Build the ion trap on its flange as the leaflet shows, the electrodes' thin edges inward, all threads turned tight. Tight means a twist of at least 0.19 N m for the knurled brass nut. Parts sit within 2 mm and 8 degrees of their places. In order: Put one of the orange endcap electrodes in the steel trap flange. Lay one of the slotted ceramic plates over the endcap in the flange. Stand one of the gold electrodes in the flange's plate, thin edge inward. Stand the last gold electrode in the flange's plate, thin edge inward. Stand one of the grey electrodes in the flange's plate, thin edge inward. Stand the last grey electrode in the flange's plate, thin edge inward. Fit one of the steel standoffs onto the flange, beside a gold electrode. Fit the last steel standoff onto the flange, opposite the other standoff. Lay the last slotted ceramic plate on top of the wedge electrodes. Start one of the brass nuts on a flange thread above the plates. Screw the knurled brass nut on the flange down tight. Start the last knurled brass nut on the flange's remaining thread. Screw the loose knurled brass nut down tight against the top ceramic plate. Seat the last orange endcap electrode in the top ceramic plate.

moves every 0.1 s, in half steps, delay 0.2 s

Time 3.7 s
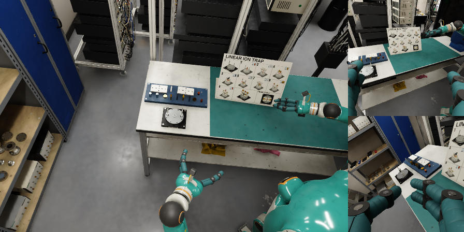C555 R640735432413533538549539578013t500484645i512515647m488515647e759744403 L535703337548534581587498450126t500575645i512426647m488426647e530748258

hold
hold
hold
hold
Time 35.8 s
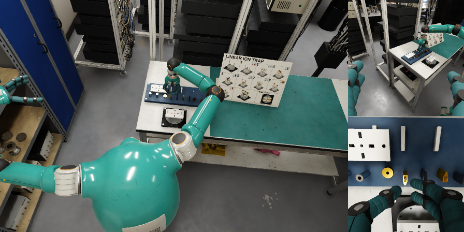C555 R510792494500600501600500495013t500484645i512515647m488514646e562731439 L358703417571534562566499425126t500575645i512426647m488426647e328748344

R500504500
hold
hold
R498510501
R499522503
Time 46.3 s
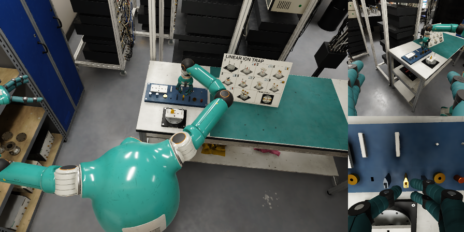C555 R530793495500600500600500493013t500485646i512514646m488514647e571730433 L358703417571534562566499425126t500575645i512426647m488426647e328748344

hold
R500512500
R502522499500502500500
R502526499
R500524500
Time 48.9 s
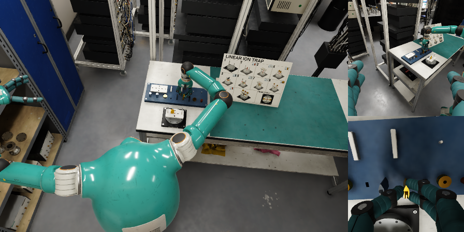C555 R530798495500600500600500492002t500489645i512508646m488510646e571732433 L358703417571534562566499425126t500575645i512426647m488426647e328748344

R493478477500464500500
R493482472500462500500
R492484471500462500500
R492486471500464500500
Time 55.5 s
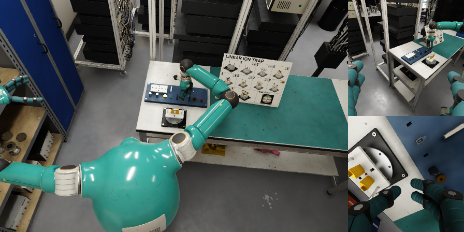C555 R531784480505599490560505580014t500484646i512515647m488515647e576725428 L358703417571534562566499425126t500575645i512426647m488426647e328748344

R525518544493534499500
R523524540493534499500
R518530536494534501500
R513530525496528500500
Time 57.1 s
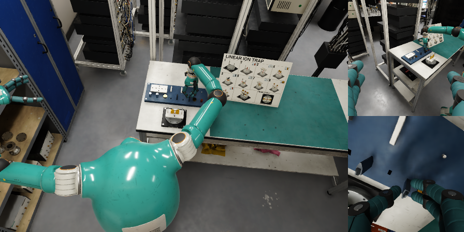C555 R540800495498598478590512543014t500484646i512515647m488515647e565736437 L358703417571534562566499425126t500575645i512426647m488426647e328748344

hold
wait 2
Rt500510497m500492497
hold
Rt500510497m500492497
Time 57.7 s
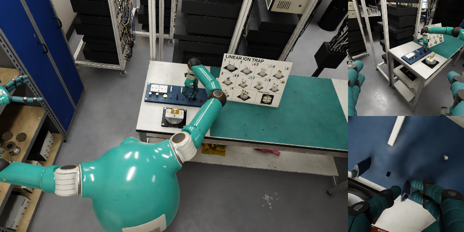C555 R540802495498598478590511543014t500484646i512515647m488515647e565737438 L358703417571534562566499425126t500575645i512426647m488426647e328748344

Rt500509497m500492497
Rt500509497
hold
hold
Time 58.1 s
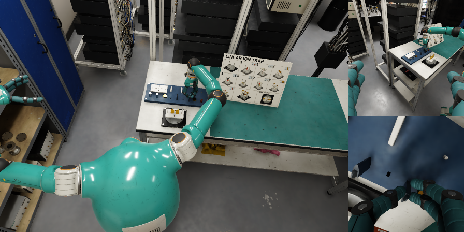C555 R540802495498598478590511543004t500492644i512515647m488511645e565737438 L358703417571534562566499425126t500575645i512426647m488426647e328748344

hold
R500500500
Rt500506497
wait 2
R500488500
R498474496
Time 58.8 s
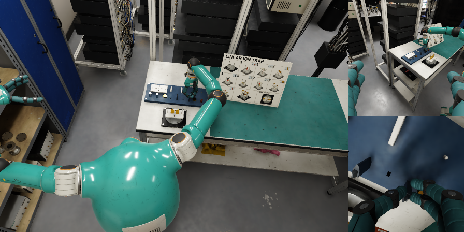C555 R540802495498598478590511543003t500493644i512515647m488511646e565737438 L358703417571534562566499425126t500575645i512426647m488426647e328748344

R487460484
R476456470e518470486
R460458453
R449462439
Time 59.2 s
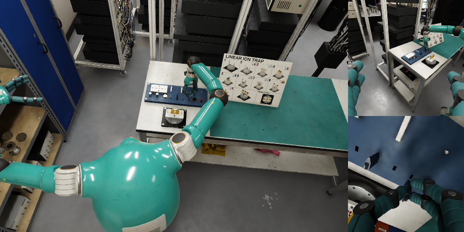C555 R538795493498598479590511543003t500493644i512515647m488511646e566734437 L358703417571534562566499425126t500575645i512426647m488426647e328748344

R442468431
R443474432500500500500
R448482437
R454488445
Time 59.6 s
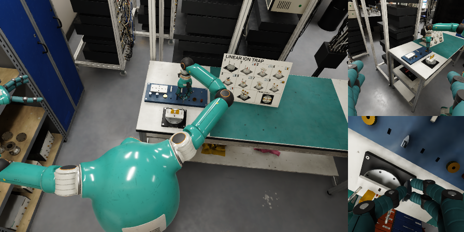C555 R526788479498598479590511543003t500493644i512515647m488511646e572728432 L358703417571534562566499425126t500575645i512426647m488426647e328748344

R461498455
R471508465
R484514481
R495516494
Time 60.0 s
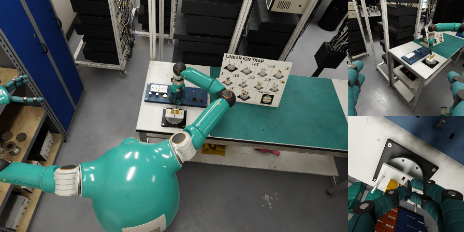C555 R517786468498598479590511543003t500493644i512515647m488511646e573727431 L358703417571534562566499425126t500575645i512426647m488426647e328748344

R500512500
hold
hold
hold
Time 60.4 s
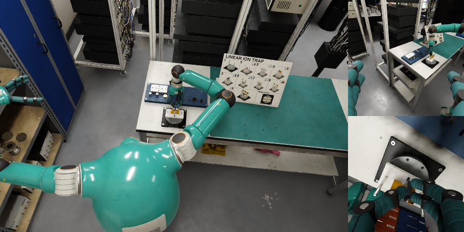C555 R515789466498598479590511543003t500493644i512515647m488511646e573728431 L358703417571534562566499425126t500575645i512426647m488426647e328748344

R497502499498496492500
R496506500497492486500
R496508500498494487500
R498506501
R500506500500500500500
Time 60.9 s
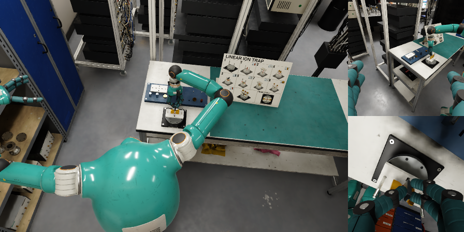C555 R515790466505597477589506546003t500493644i512515647m488511646e571729433 L358703417571534562566499425126t500575645i512426647m488426647e328748344

R500508500
R500508500
R500508500
R500506500
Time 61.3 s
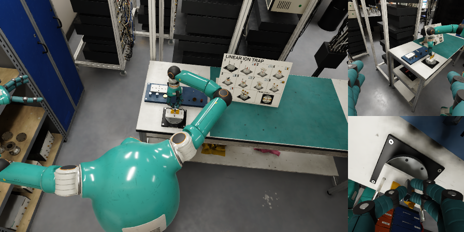C555 R515792466506597477589506546003t500493644i512515647m488511646e570729434 L358703417571534562566499425126t500575645i512426647m488426647e328748344

R500504500
hold
hold
hold
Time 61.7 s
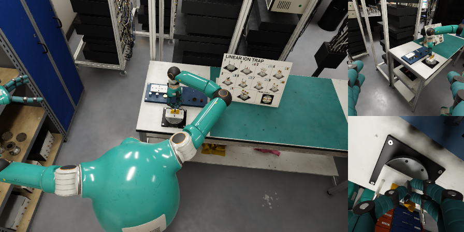C555 R515793466506597477589506546003t500493644i512515647m488511646e570730434 L358703417571534562566499425126t500575645i512426647m488426647e328748344

Rt500503499m500496499
Rt500499500m500499500
Rt500498500i500502500m500501500
R500498500t500497500i500503500m500503500
R501488502503506501500i500501500
R502476504504512503500i500499500
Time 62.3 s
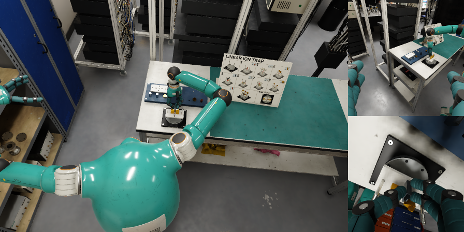C555 R515793466506597477589506546005t500492644i512515647m488512646e570730434 L358703417571534562566499425126t500575645i512426647m488426647e328748344

R504476512507522505500t500496500m500501500
R505482522510530506500t500495501
R506490529512534505500t500495501
R507494530512534505500e512486487
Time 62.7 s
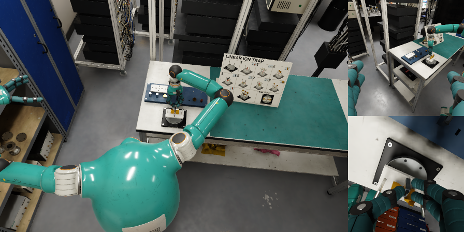C555 R515789468502598480592506538009t500489644i512516647m488515646e572728432 L358703417571534562566499425126t500575645i512426647m488426647e328748344

R506496529513534504500t500498501
R506498529513534504500
R506502529513534503500
R505502531514534502500t500499500
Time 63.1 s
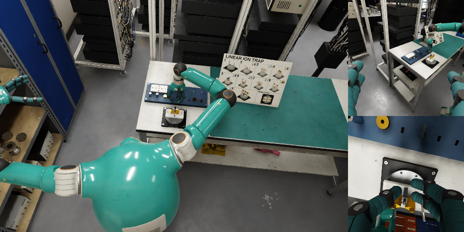C555 R516787474494599490599508513013t500485645i512516647m488515646e574726430 L358703417571534562566499425126t500575645i512426647m488426647e328748344

R505504531514534502500
R504504529513534500500
R504506529513534500500
R504508529513534498500
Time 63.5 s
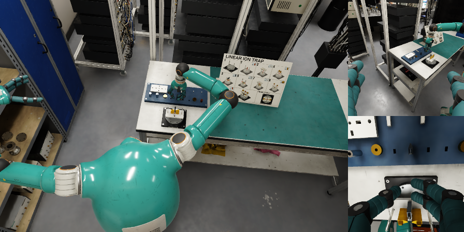C555 R517788481491600502599509488015t500483645i512515647m488515646e576725428 L358703417571534562566498425126t500575645i512426647m488426647e328748344

R506510529514534497500
R503512528514534497500
R504516525513534495500
R502520521512532494500
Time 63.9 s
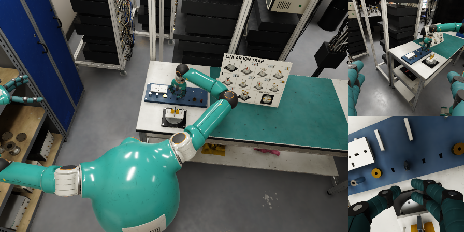C555 R518789488494599514593511464015t500483645i512515647m488515646e575726429 L358703417571534562566499425126t500575645i512426647m488426647e328748344

R500522513509522495500
R500520504504512498500
R501512502502506499500
R500504500
